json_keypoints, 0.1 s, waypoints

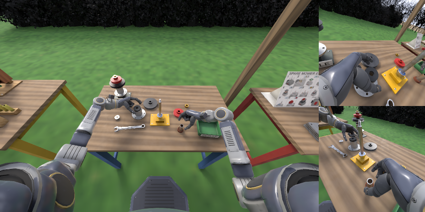R 454 -146 890, -22 48 -85, 91 42 0, 37, tips 15 11 124, 15 82 125, 6 44 74, -10 40 66, -21 39 59. L 586 158 886, -22 -79 -57, -96 27 0, 81, tips 15 1 124, 24 -94 125, 6 -95 125, -10 -41 66, -22 -39 59. Base. Head 0 50. Camera 111 0 1472, 64 0 -77, 0 -100 0
{"right": {"points": [480.1, -204.1, 991.5, 427.8, -158.2, 889.6, 479.7, -134.2, 889.9], "thumb": [15.2, 10.7, 124.3], "index": [14.6, 82.4, 125.5], "middle": [6.1, 43.5, 74.1], "ring": [-9.8, 40.4, 65.6], "little": [-21.0, 39.4, 59.4]}, "left": {"points": [612.2, 252.9, 955.4, 537.7, 171.5, 886.4, 634.8, 144.7, 886.6], "thumb": [14.5, 1.1, 124.1], "index": [23.9, -94.3, 125.2], "middle": [5.9, -94.7, 125.4], "ring": [-9.6, -40.6, 65.8], "little": [-21.6, -39.5, 59.5]}, "base": [0.0, 0.0, 0.000], "head": [0.002, 0.874]}

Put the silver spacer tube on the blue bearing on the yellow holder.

{"right": {"points": [480.1, -203.7, 990.2, 429.5, -157.4, 888.1, 478.0, -134.8, 888.4], "thumb": [15.2, 14.7, 124.3], "index": [15.6, 78.4, 125.5], "middle": [6.1, 43.5, 74.2], "ring": [-9.8, 40.4, 65.7], "little": [-20.7, 39.4, 59.4]}, "left": {"points": [611.4, 253.4, 954.7, 537.6, 171.6, 885.4, 634.8, 144.8, 887.0], "thumb": [13.8, 2.6, 124.0], "index": [23.9, -94.5, 125.1], "middle": [6.6, -95.2, 125.7], "ring": [-9.6, -40.3, 65.2], "little": [-21.4, -39.5, 59.6]}, "base": [0.2, -0.1, 0.000], "head": [0.011, 0.869]}
